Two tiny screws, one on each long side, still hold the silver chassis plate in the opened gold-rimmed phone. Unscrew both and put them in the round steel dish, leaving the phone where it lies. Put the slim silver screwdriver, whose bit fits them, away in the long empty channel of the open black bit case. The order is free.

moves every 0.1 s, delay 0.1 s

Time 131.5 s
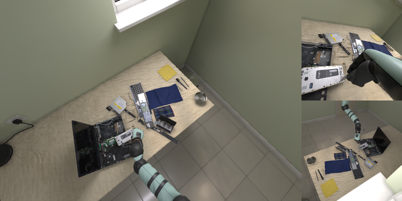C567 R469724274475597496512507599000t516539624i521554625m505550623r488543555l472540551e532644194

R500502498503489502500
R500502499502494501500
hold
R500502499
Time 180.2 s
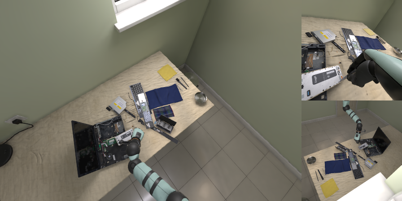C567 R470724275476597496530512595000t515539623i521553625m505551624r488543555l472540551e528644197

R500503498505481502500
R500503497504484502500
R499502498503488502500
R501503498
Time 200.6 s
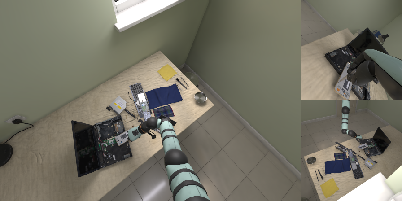C567 R468721271475597504419481445000t515538624i521554625m505551624r488543555l472540551e526634238

R500497500
R500496501499502500500
R501497503495511501500
R502498505489522503500
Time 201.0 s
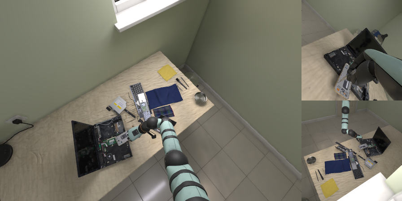C567 R468720271475597504418481446000t515538624i521554625m505551624r488543555l472540551e526634237

R503499508484533503500t501510497i499491497m500497499
R503501510480542503500
R503502507479546502500
R503502506481547500500t501512496i499490496m500496498
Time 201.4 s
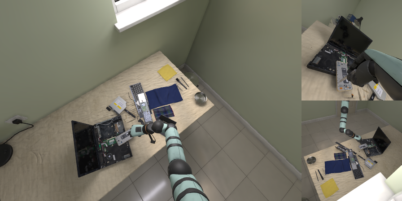C567 R470720274470595493405470504000t515538624i521553625m505551624r488543555l472540551e530638228

R501501503485545498500t501514495m500495497
R499500500489541495500t501515494i499489495
R498499499491538494500t502516494i499488495m500494497
R499499500493534495500
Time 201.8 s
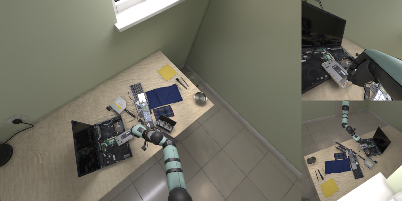C567 R470720275469595492428483567000t515538624i521553625m505551624r488543555l472540551e530644201

R500499500494531495500
R500500499494530495500
R499500499493531495500
R500500500493532496500
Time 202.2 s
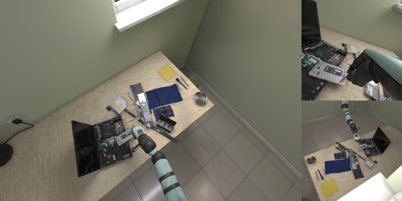C567 R470720275473596495466496594000t515538624i521553625m505551624r488543555l472540551e534643187

R500499500493532496500
R500500500492533495500
R499501500492534495500
R498501499492533496500
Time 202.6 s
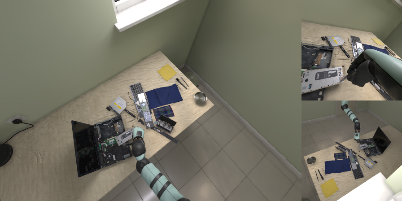C567 R470720276476597496515508598000t515539624i521553625m505551624r488543555l472540551e534644192

R499500498492531497500
R499500498493524497500
R499502498496512497500
R499503499
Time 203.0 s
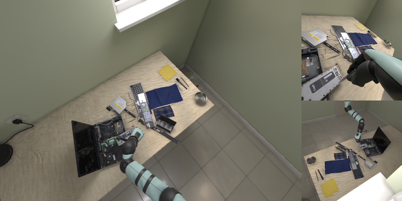C567 R470720275477597496553516583000t515539624i521553625m505551624r488543555l472540551e521643201

Rt501511496i499490496m500496498
Rt501510497
R500500500
Ri499491497
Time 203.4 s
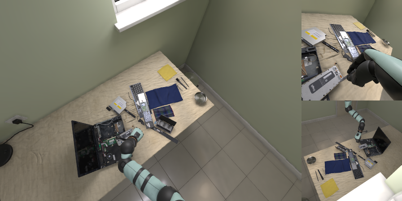C567 R470721275478598496554516583000t515538624i521553625m505551624r488543555l472540551e519643202

hold
hold
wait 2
R499499501
hold
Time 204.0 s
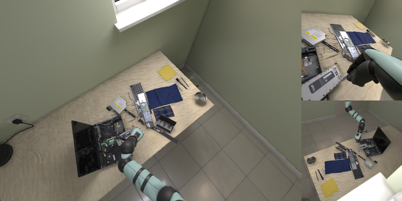C567 R470721275479598495554516583000t515538624i521553626m505551624r488543555l472540551e519643202

hold
hold
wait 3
R500501500
hold
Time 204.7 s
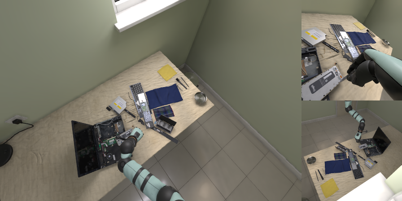C567 R470721275479598495554516583000t515538624i521553626m505551624r488543555l472540551e518643203

R500502500
R500502500
R500503500
R500504500
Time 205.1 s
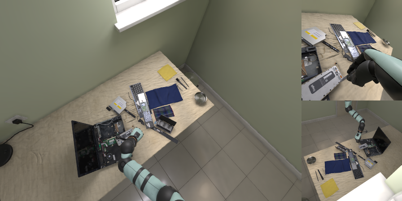C567 R470721275479598495554516583000t515538624i521553626m505551624r488543555l472540551e518643203

R500504500
R500503500
R500503500
R500503500
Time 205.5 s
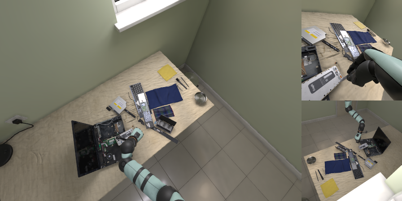C567 R470723275479598496554516583000t515538624i521553626m505551624r488543555l472540551e518643203

R500503500
hold
hold
hold
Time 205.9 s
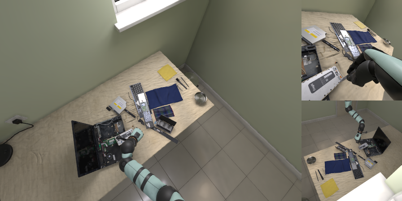C567 R470724275479598495554516583000t515538624i521553626m505551624r488543555l472540551e518643203

hold
hold
hold
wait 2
R499500501
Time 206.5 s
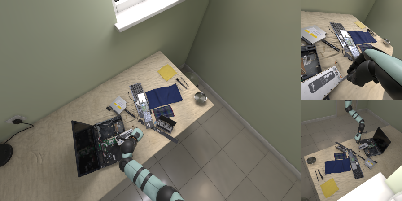C567 R470724275479598495554516583000t515538624i521553626m505551624r488543555l472540551e518643203

hold
R500500500
hold
hold
